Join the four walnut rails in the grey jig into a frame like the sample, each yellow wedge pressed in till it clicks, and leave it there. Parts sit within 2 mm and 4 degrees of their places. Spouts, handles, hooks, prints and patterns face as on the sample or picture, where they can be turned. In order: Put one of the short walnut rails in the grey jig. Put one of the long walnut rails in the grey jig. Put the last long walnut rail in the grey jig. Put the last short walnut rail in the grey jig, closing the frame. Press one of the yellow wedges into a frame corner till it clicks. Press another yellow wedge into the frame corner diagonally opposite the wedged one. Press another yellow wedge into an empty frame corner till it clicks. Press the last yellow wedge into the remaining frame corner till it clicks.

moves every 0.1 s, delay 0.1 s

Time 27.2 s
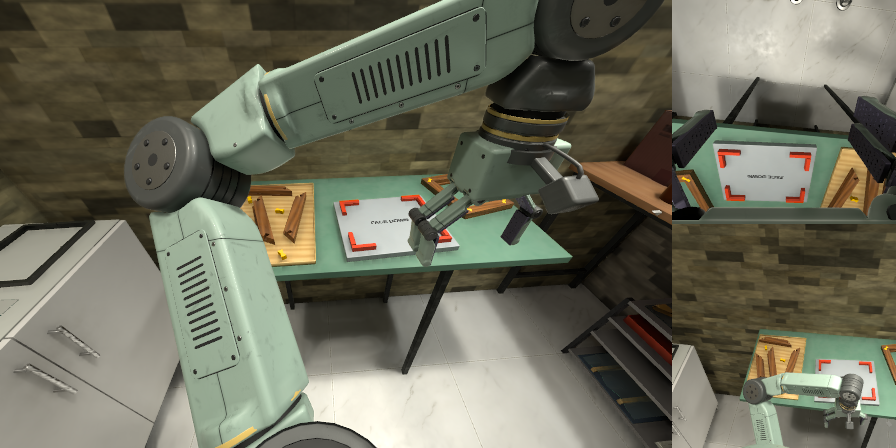C539 R545556306500600500402500481120e462531308

hold
B504501500
B513505500
B526511500
B539516499
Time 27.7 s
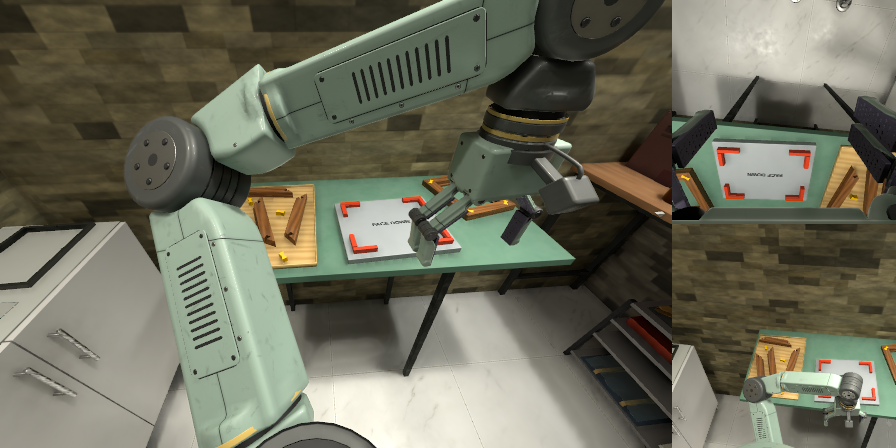C539 R545556306500600500402500481120e462531308

B550520499
B557522499
B559524499
B558523499
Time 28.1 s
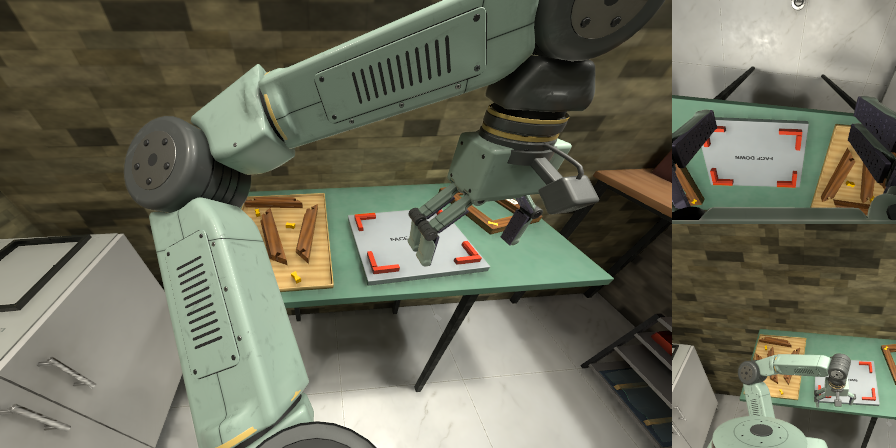C539 R545556306500600500402500481120e464531305

B554522499
B547519500
B536514500
B524510500
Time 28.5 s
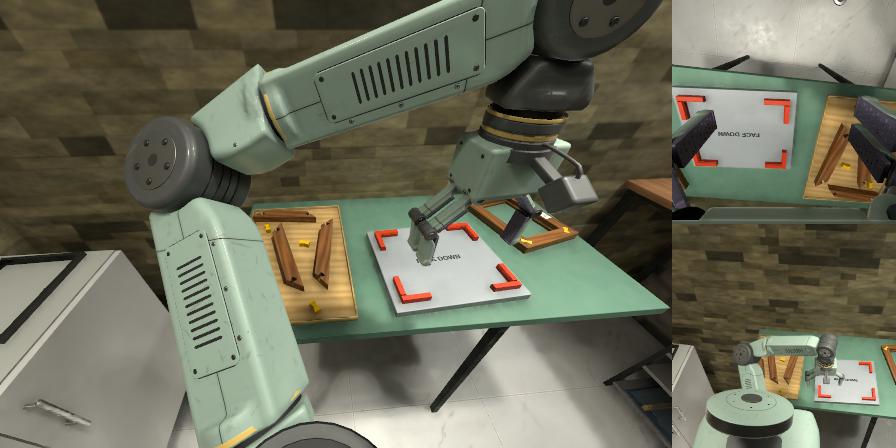C539 R545556306500600500402500481120e462531308

B510504499
hold
hold
hold
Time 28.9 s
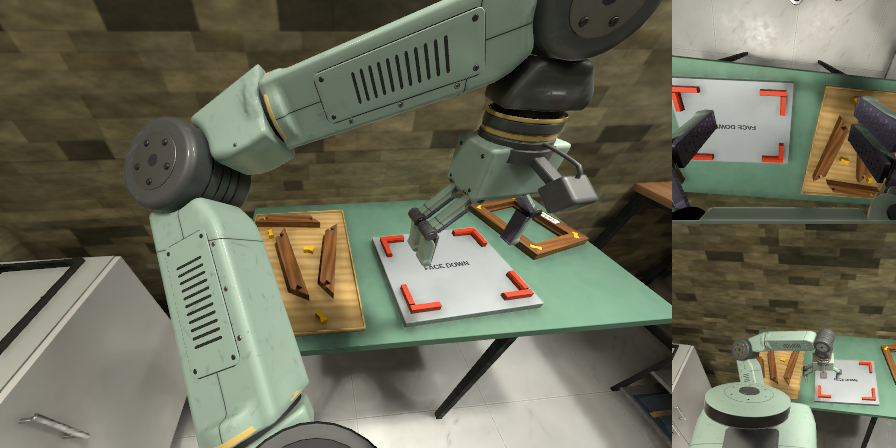C539 R545556306500600500402500481120e462531308

hold
hold
hold
R493500508500500500460
R484500518500499500460
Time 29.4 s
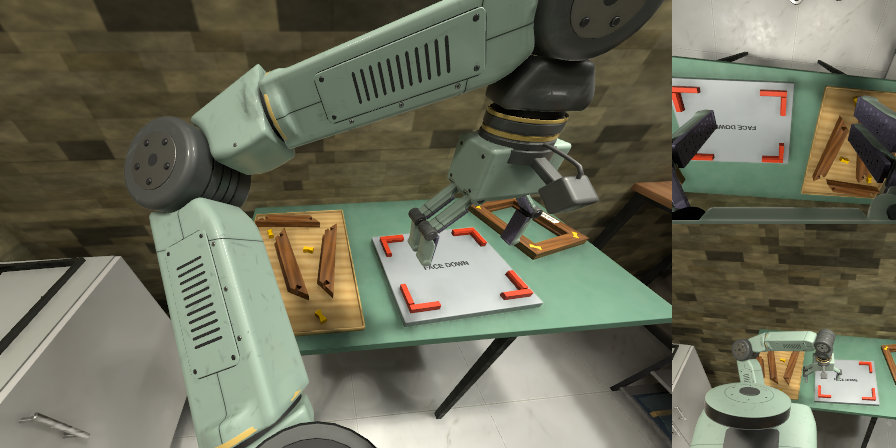C539 R545556306500600500402500481120e462531308

R472500533500496500460
R463500542500492500460
R457500549500486500460
R455501551500481500460e474507486
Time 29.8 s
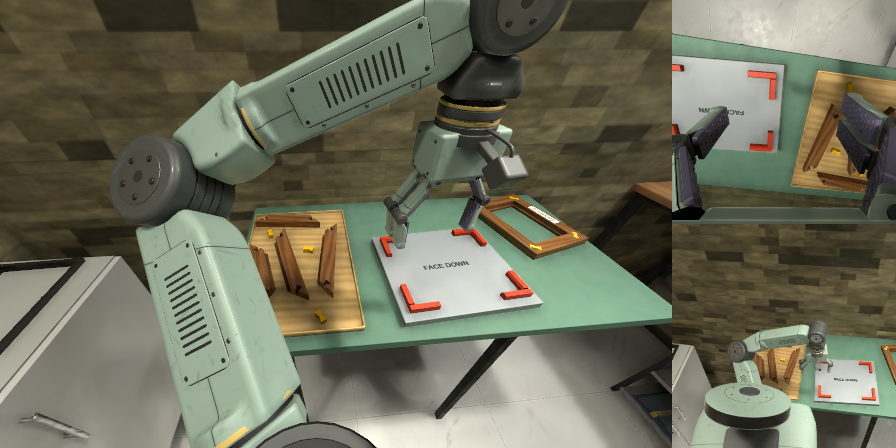C539 R534556317500600500403500475098e454536308

R455502552501478501460e477501483
R455503552501477501467e482499484
R455505552501478501500e487501489
R455507552501478500500e491503494
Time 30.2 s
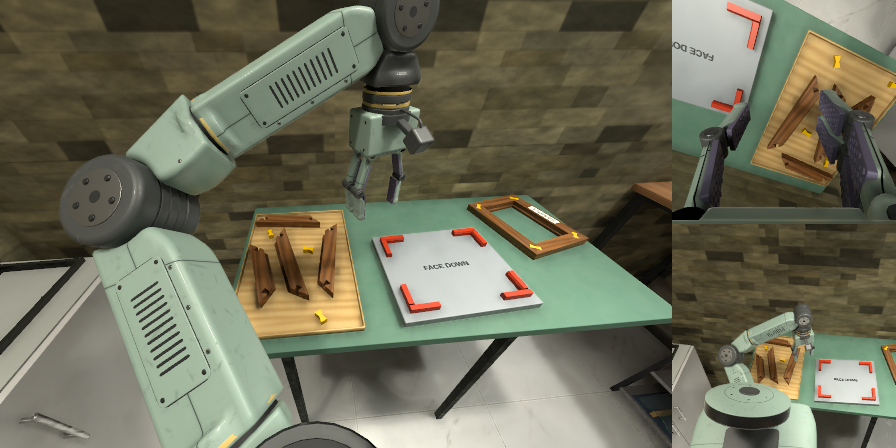C539 R513557341500600499416500445057e444539301

R456509551501478500500
R456511551501477501500
R456514551501477501500
R457517550501478501500
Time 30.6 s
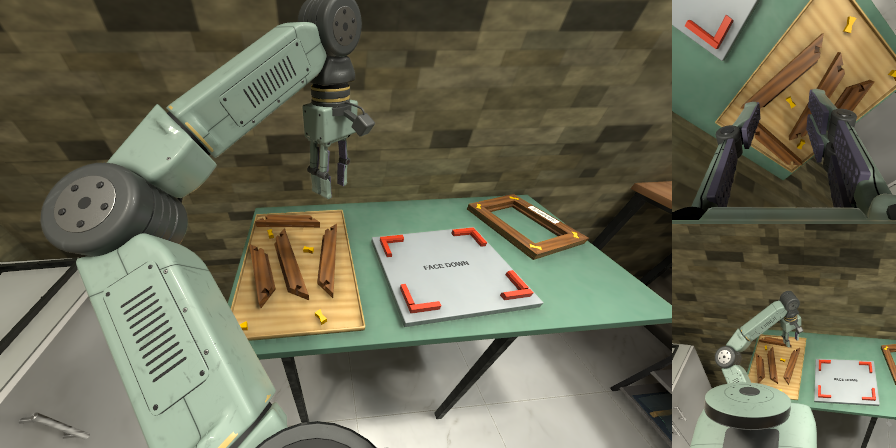C539 R495561362501600499438499422047e443541302

R458521549501478501500
R459526548502477501500
R462533545502478501500
R464540542501478501500
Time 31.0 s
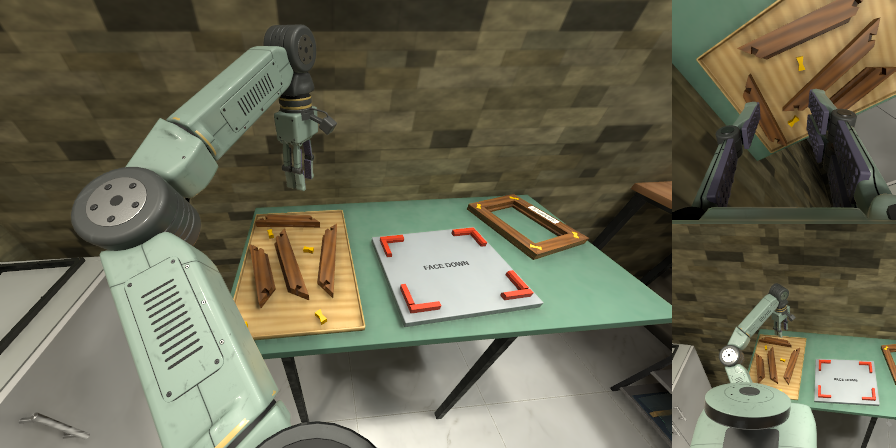C539 R477571382500600499465499406047e445546306

R470548536501478501500
R477552529502480501500
R486548519502486501500
R492541511501491500500
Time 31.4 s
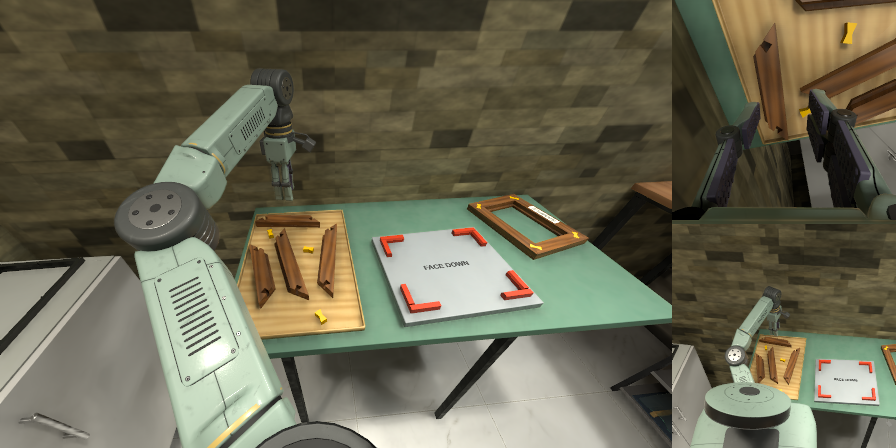C539 R465590395500600499494499400047e446555311

R497530505
R499520502
R501509500
R500503500
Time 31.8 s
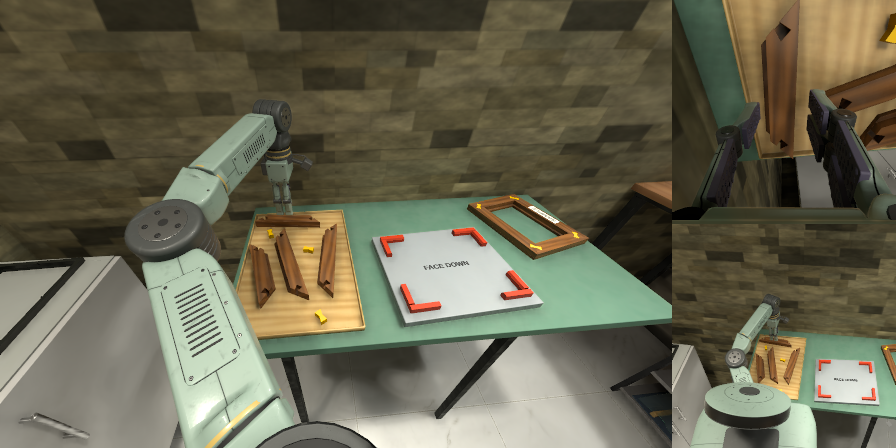C539 R464601397500600500499500400047e445559311

hold
hold
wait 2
R500508501
R500516502
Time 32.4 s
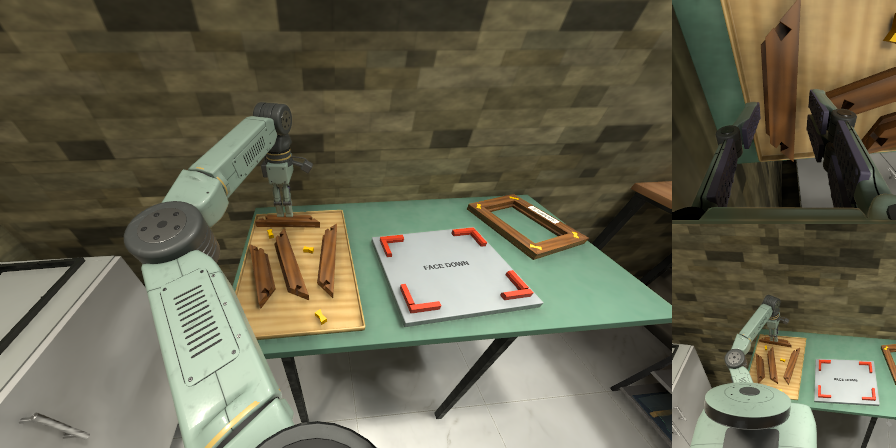C539 R464602397500600500499500400047e444560311

R500520502
R500517501
R500513500
R500509500501500500478
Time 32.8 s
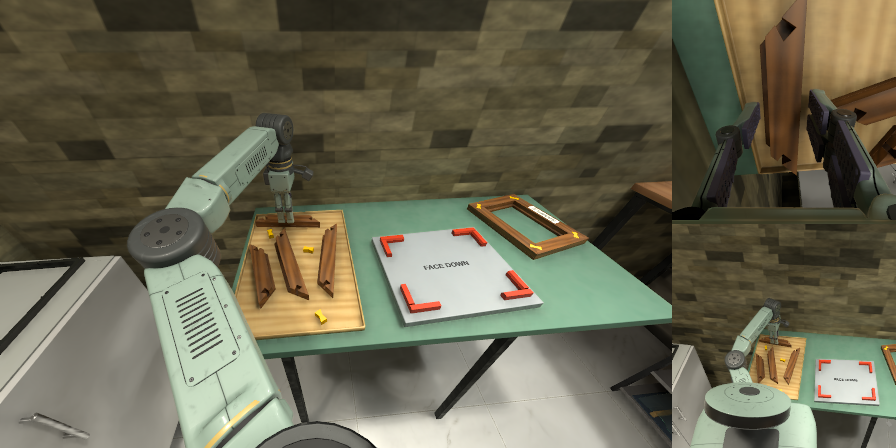C539 R464610398500600500499500400047e443564311

R500506500
R500503500500500500500
hold
hold
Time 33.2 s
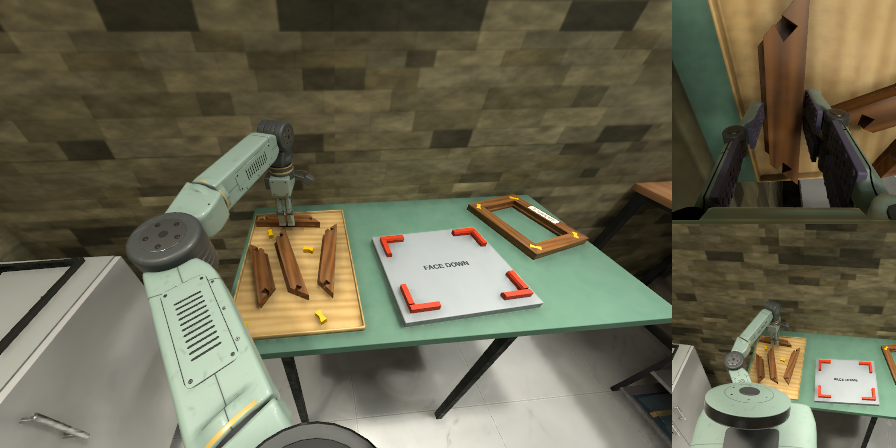C539 R464612398500600500499500400034e443565311

hold
hold
hold
R500490500
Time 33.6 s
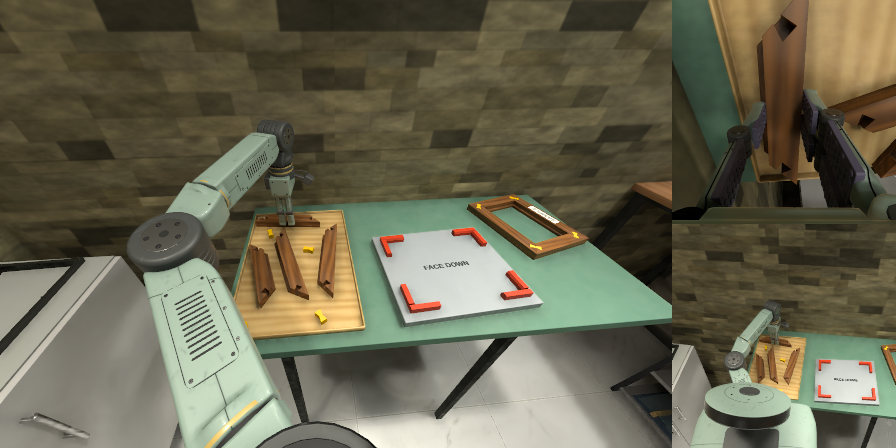C539 R464612398500600500499500400033e443565311

R502479498
R510466493500502500490
R522461486500505500500
R536469477500514500500
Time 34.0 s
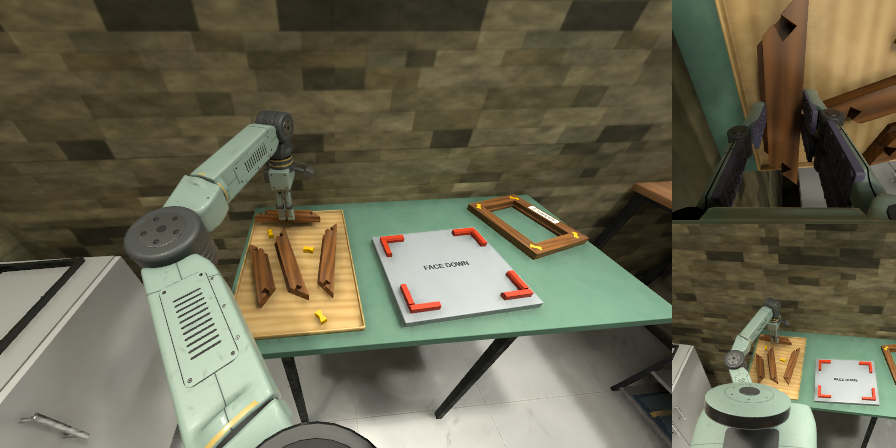C539 R466604396500600500498500400033e443561311

R547482470500523500500
R553493465499528500500e496489493
R555498464499530500500e499486494
R554500464499531500500
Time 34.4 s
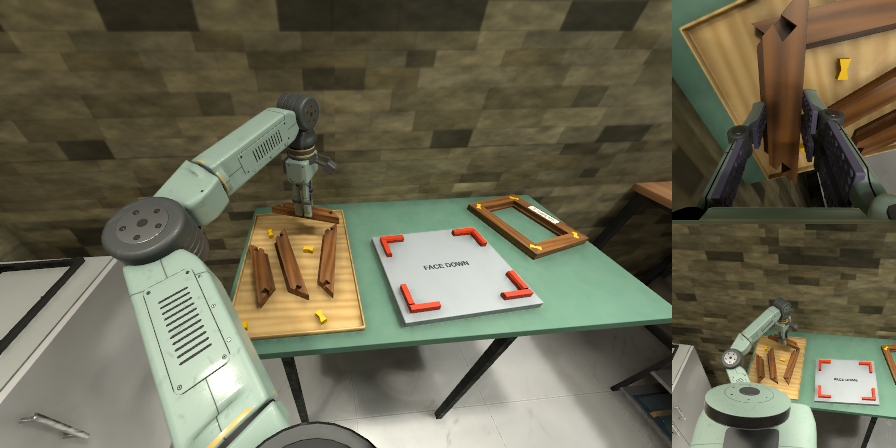C539 R486595383500600501465501406033e442553307

R554501465499532499500
R555501465499532499500
R554501465499531500500
R556500464499532500500
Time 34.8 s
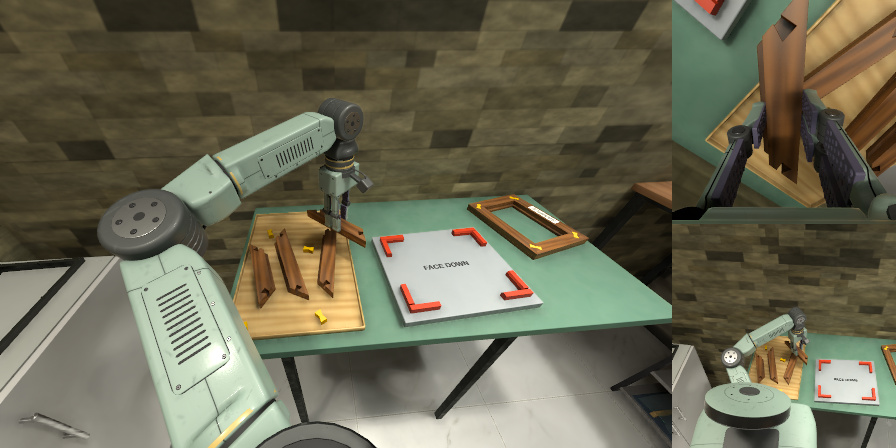C539 R509595369500600501428500431033e445553309

R554500465499531500500
R553501466499530499500
R550503468499528499500
R541505473499521500500
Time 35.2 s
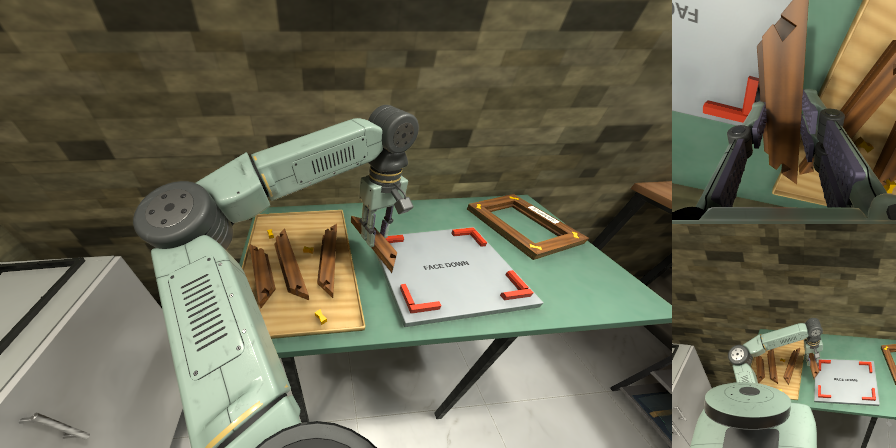C539 R531596355500600500405500468033e454553316

R531508480500513500500
R520510487500506499500
R510509493
R504506498
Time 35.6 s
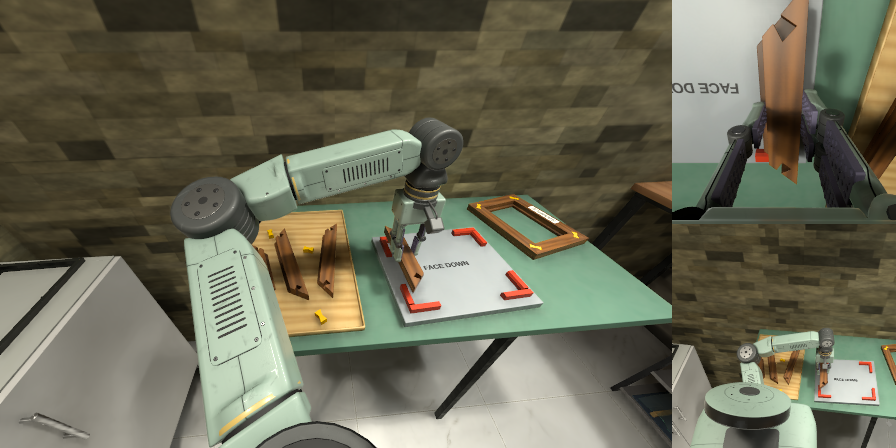C539 R543599347500600500401500485033e459555319

R501502500500500500500
hold
hold
R500505500
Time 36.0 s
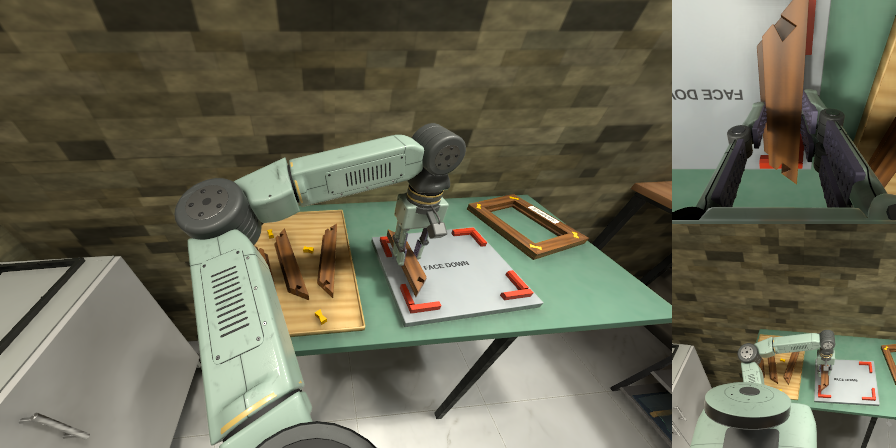C539 R543600347500600500401500485033e459555319

R501511500
R501514500
R502514500
R502512500
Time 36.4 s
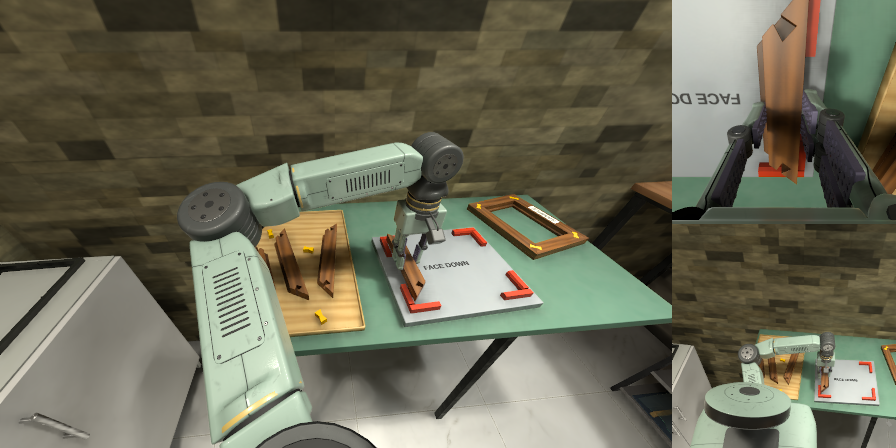C539 R544605347500600500401500485033e459557320

R501511500
hold
hold
R500500500
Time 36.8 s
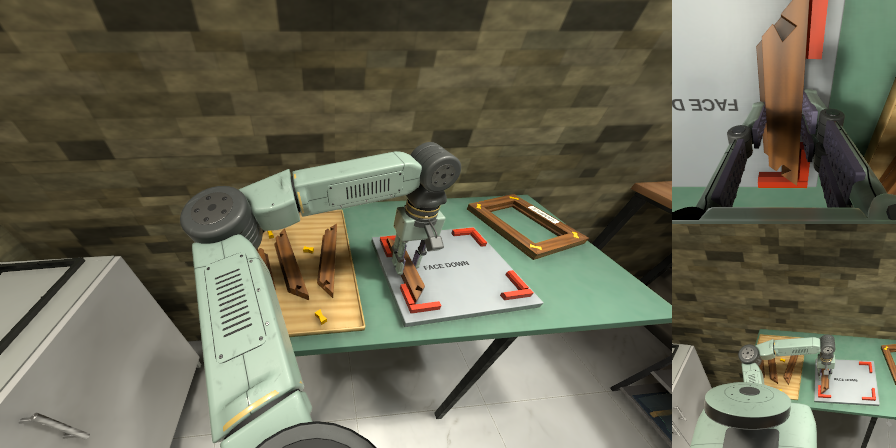C539 R544608347500600500401500485033e459559320

hold
R500500500500500500512
hold
hold
R500499500
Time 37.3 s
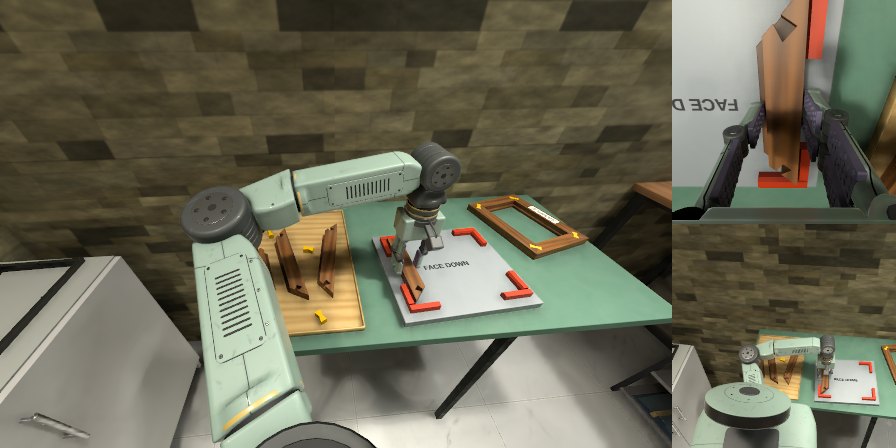C539 R544608347500600500401500485045e459559320

hold
hold
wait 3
R499490500
R494481501
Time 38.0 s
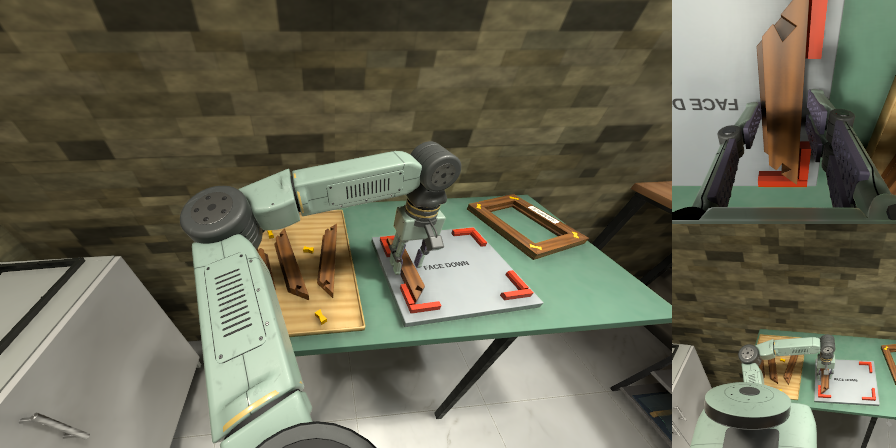C539 R544608347500600500401500485045e459558320

R476478503500499500500
R455483506500497500500
R440489508500495500500
R437495508499494500500e457492465
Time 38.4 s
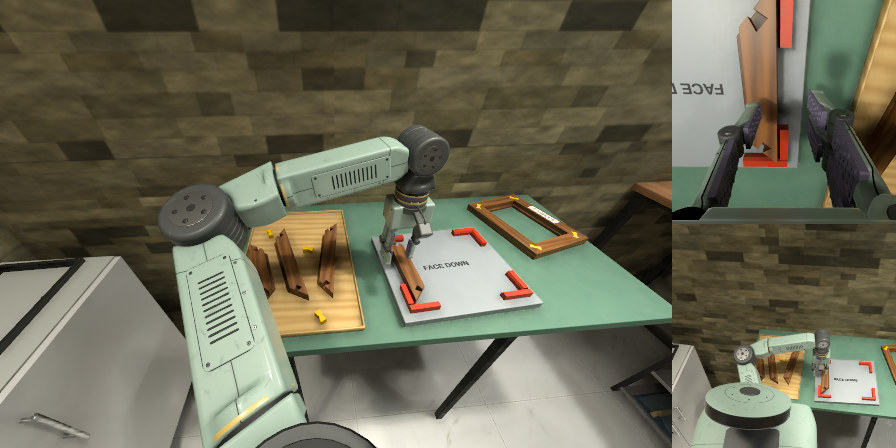C539 R531599348500600500402500482045e447556312

R436499508499494500500e459491462
R435500507500494501500e463497463
R434501508500494501500e466505465
R435501508500494501500
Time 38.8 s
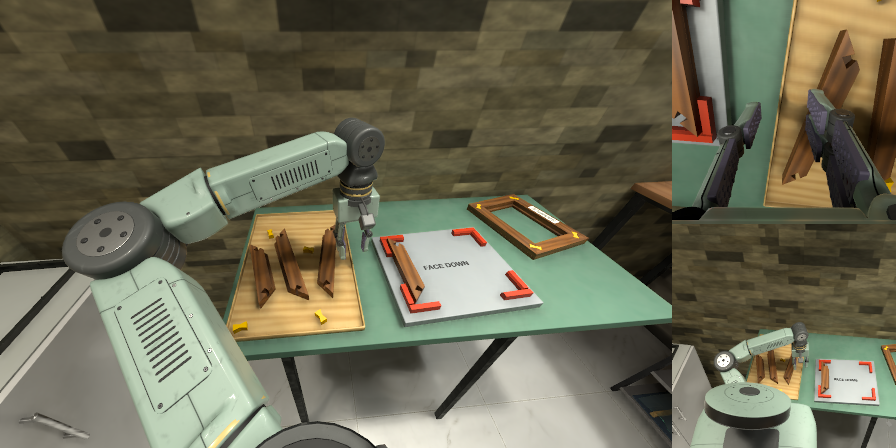C539 R505599351500600500404500474045e432555297

R436502508500493500500
R441505507500494500500e480495468
R451511506500495501500e486492473
R463515505500497501500e490499482
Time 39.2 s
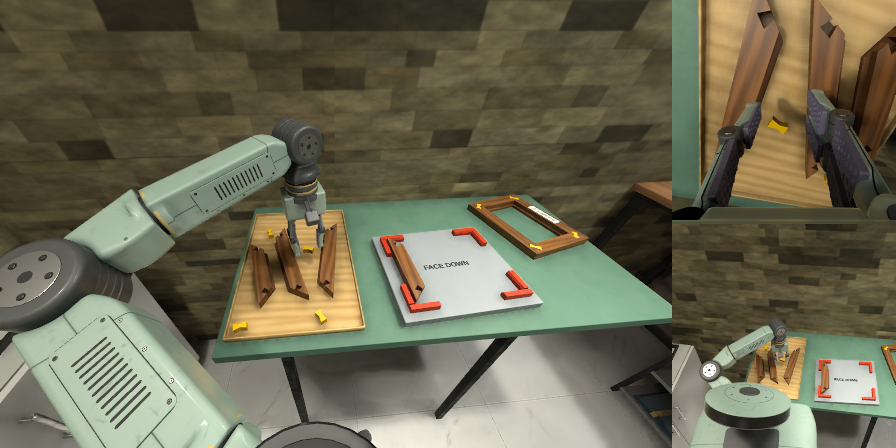C539 R479601354501600500406501465045e423555284

R478516503
R490513501
R498507500
hold
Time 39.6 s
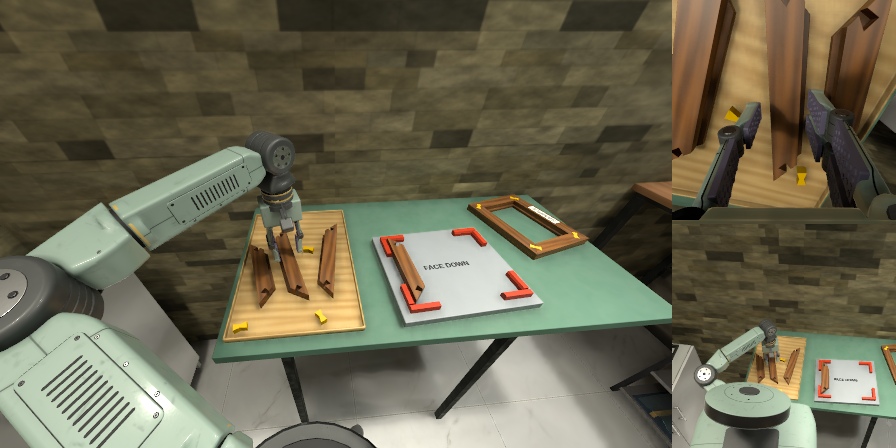C539 R471606355501600500407501464045e421557281

hold
hold
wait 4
R501506500
R501512500
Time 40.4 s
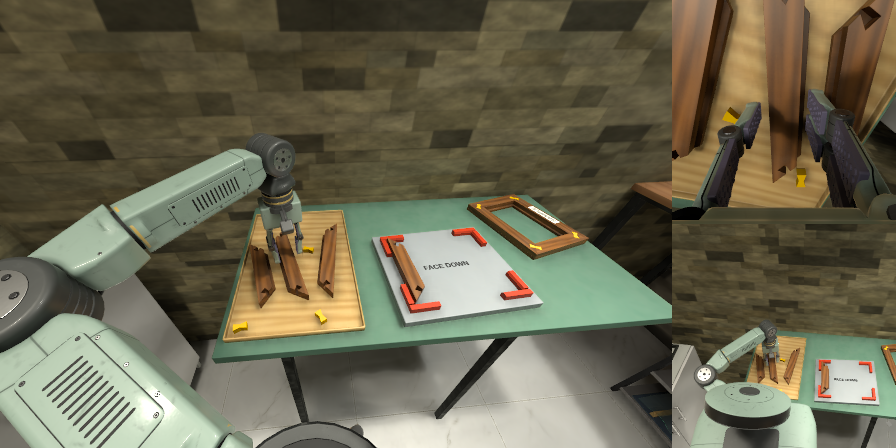C539 R471607355500600500407500464045e420558281

R500514499
R499511499500500500480
R500506500
hold
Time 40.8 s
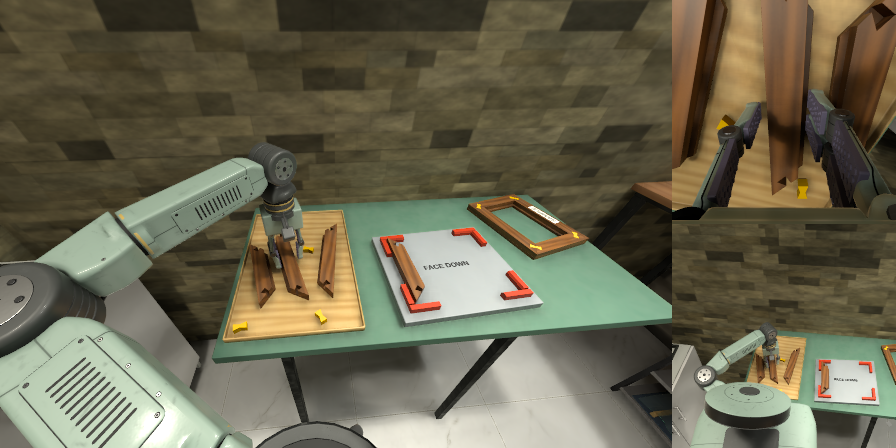C539 R471612355500600500407500464044e420560281

hold
hold
hold
hold
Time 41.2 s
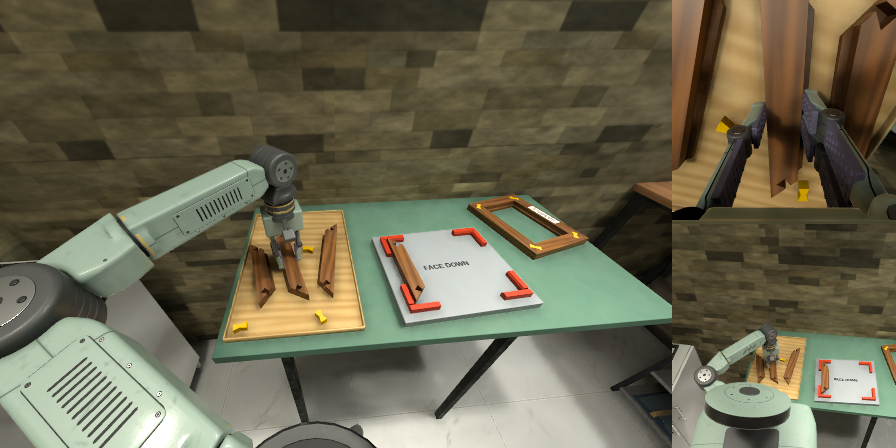C539 R471612355500600500407500464033e420560282

R500490500
R502478500500499500500
R513465502500498500500
R528461505500495500500
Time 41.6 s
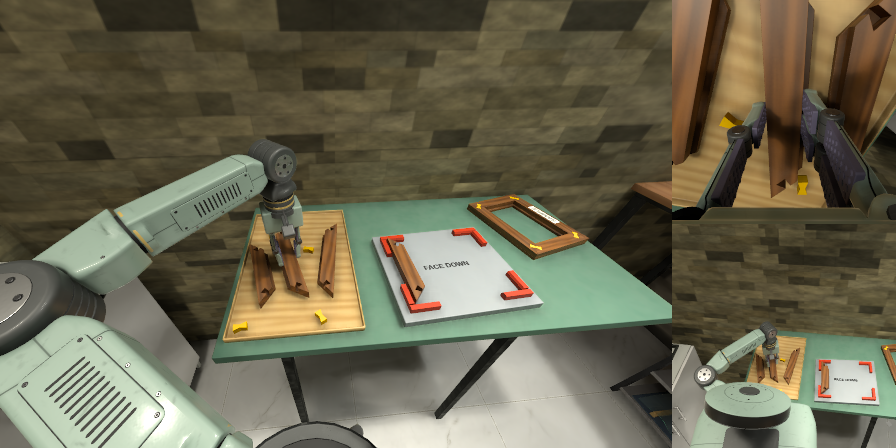C539 R472606355500600500407500463033e422556283

R545470508500487501500
R558484510500478500500
R566494511500472500500
R567498512500471499500
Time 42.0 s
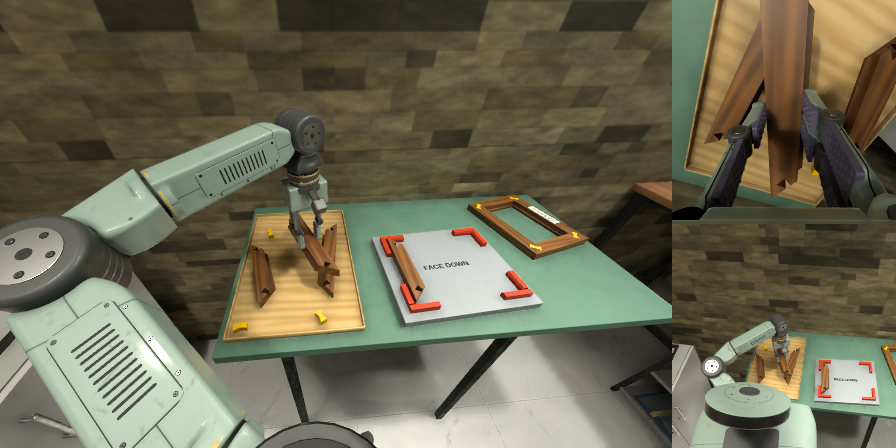C539 R492596359500600500418500443033e434547295

R566500511501471500500
R565500511501471500500e541499536
R566500511501470499500e544502535
R566501512501470499500e547501532
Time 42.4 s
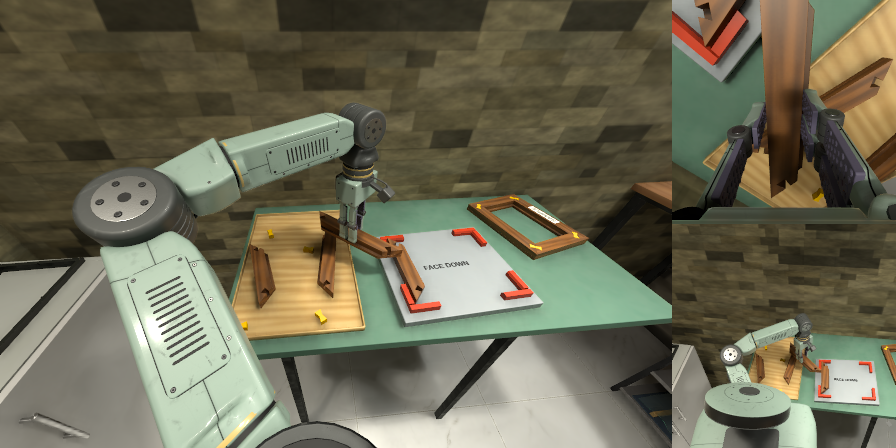C539 R519595364499600500448499414033e451545310

R565500511501470500500e551505531
R565500511501471500500e553506527
R562502511501472499500
R559502510501474499500
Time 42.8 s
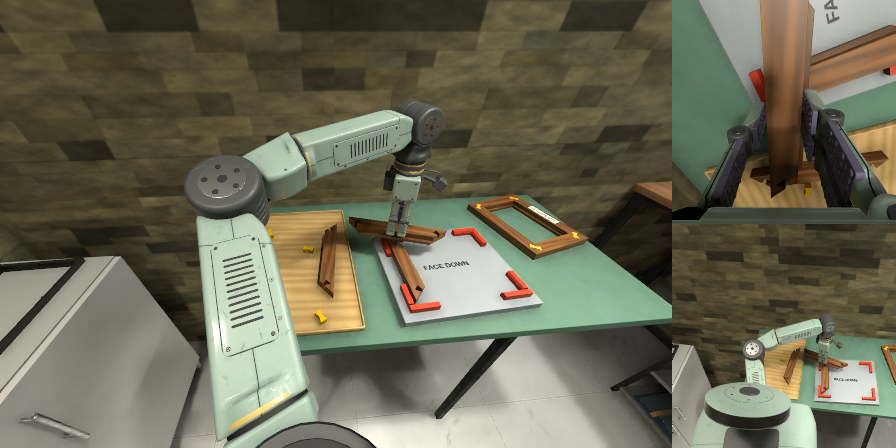C539 R546595368499600499488499401033e474546322

R552504509501479499500
R540508507501487500500
R524510505500494499500
R512510503500498499500
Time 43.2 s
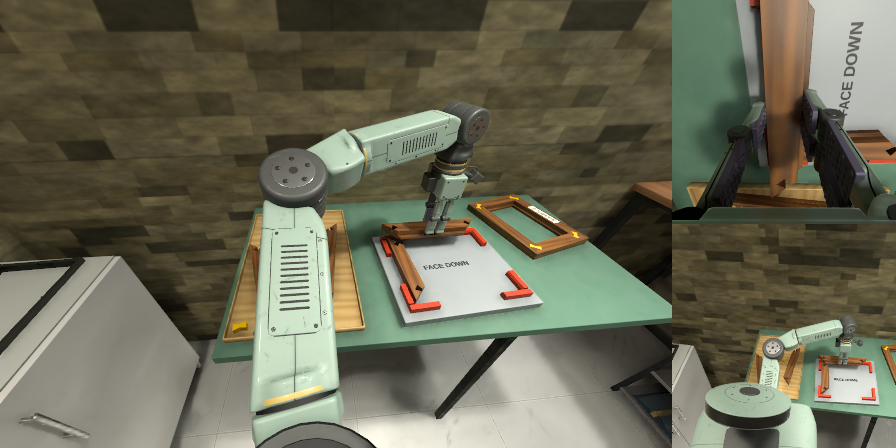C539 R566598371499600500514500401033e490547326

R503507502
hold
hold
hold
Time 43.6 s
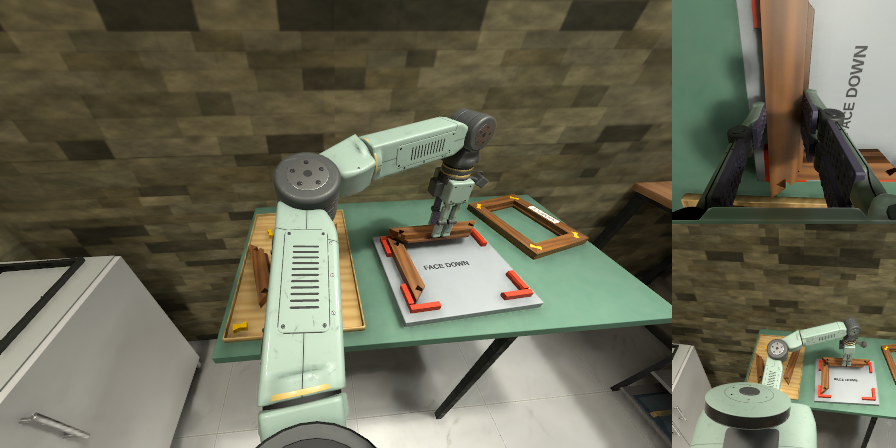C539 R568600372500600500515500401033e491548326

hold
R500505500
R500510499
R500513498
R500513498
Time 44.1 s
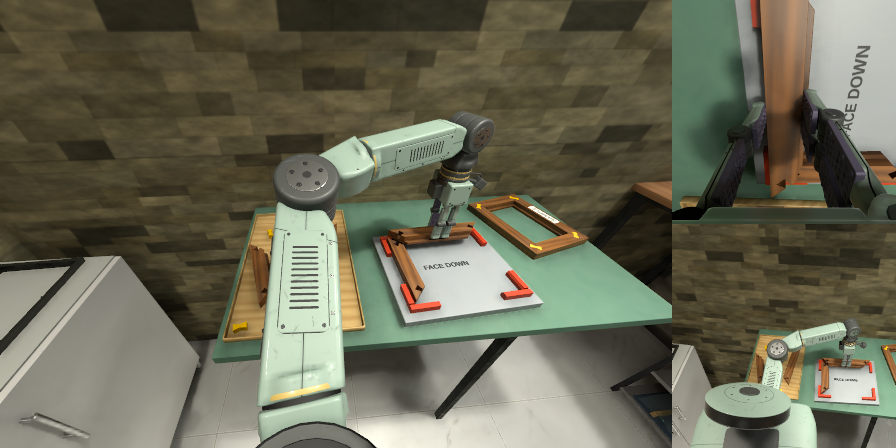C539 R568603372500600500515500401033e490549326

R500512498
R500511499
R500506500
hold
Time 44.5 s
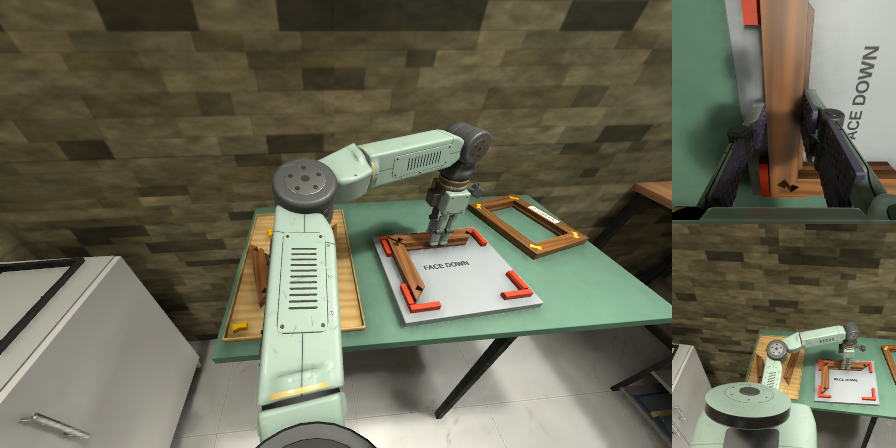C539 R568608371500600500515500401033e489551327

hold
R500500500500500500512
hold
hold
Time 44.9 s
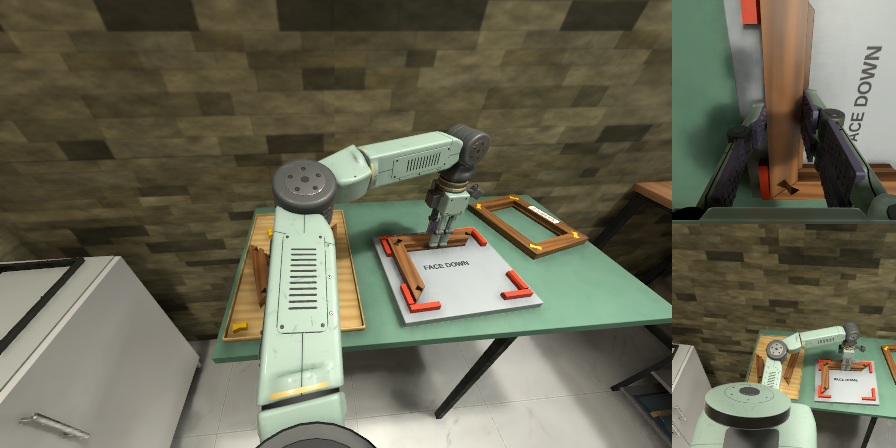C539 R568608371500600500515500401039e489551327

hold
hold
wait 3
R499490500
R495480499500498500500
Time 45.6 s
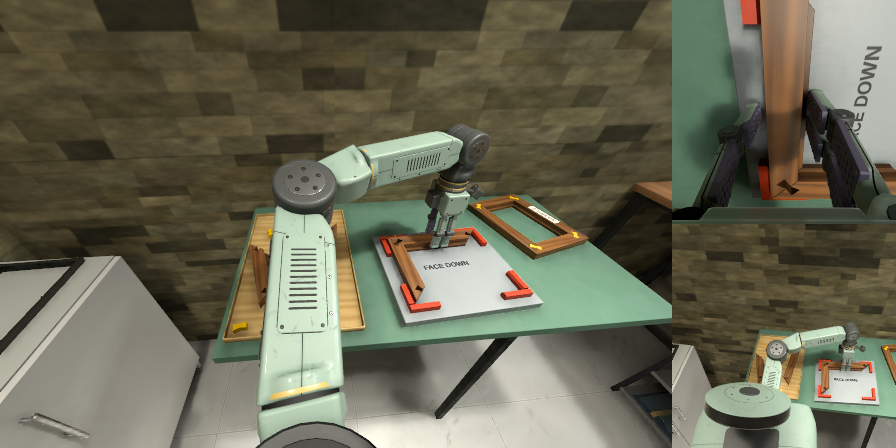C539 R568608371500600500515500401045e489551327

R477477496501490500500
R457482494500481500500
R442490492500471500500e448497487
R437495491499464500500e443500483
